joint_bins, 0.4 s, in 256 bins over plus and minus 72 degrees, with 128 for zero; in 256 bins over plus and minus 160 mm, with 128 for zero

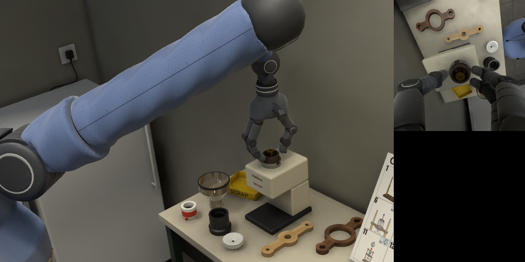R joints -9 117 -5 110 -66 20 -2, 557 -691 236, 1 0 -100, -45 89 0, 50, tips 0 -37 177, 15 35 178, -15 36 178. Torso joints 667. Camera -823 -811 1008, 87 21 -45, 17 -98 -12

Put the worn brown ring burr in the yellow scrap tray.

127 127 128 128 128 127 128 59 128 132 128 128 124 128 128 124 129 128
